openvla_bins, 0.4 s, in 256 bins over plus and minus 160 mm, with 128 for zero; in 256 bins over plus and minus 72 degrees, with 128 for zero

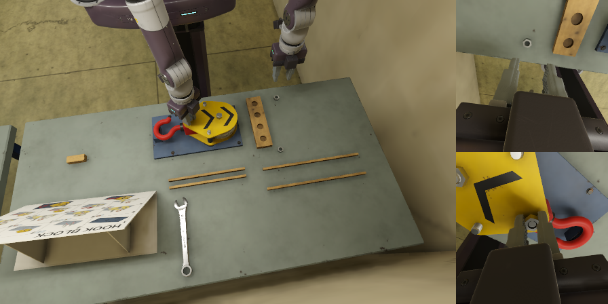R -129 -112 829, 1 40 92, -57 76 -32, 18. L 180 -255 836, 0 41 91, -99 13 -6, 35. Base. Camera 816, 0 -40 -92

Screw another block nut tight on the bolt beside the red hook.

128 128 128 129 163 209 0 128 128 128 128 128 128 95 128 128 128
